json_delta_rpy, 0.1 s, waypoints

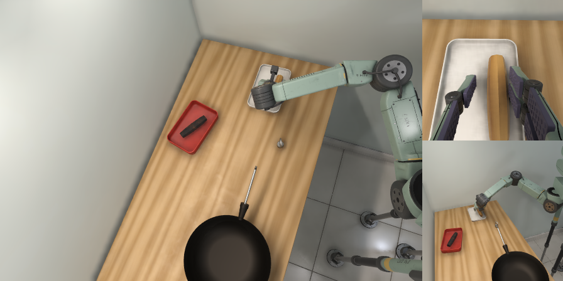R 812 -92 47, 26 -59 -77, -92 -40 0, 46. Base. Camera 458 408 1117, 33 -14 -93, -71 -68 -15

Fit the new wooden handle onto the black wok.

{"arm": {"position": {"x": 10.6, "y": 4.5, "z": -0.2}, "rotation": {"roll": 0.0, "pitch": -0.1, "yaw": 0.1}}, "base": {"forward": -0.5, "left": -0.4, "turn_left": 0.0}}
